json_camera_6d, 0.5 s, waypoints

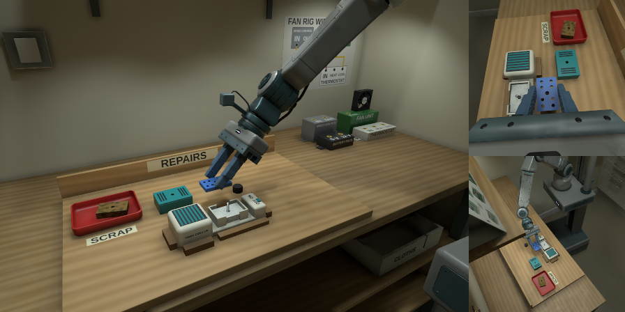R -39 47 618, -59 81 3, -47 -37 80, 38. Base. Camera 387, 0 -91 -41
{"arm": {"position": [-0.039, 0.047, 0.618], "rotation": [-0.660, -0.455, -0.597, -0.469, -0.371, 0.802], "gripper": 0.038}, "base": [0.000, 0.000, 0.000]}

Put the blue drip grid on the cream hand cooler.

{"arm": {"position": [-0.012, 0.067, 0.566], "rotation": [-0.661, -0.455, -0.596, -0.470, -0.368, 0.802], "gripper": 0.034}, "base": [0.000, 0.000, 0.000]}
